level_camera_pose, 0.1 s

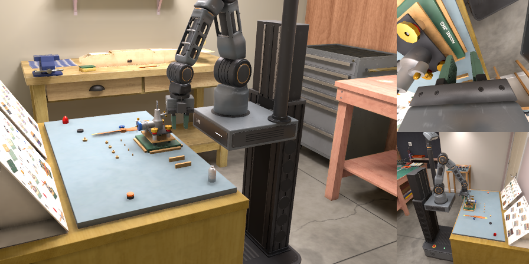R -58 453 1311, 0 100 0, 98 0 19, 31. Base. Camera 550, 1 34 94, 100 -2 0
R486613578500600500598500519031 B500500500

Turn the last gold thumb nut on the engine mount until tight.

R484613581
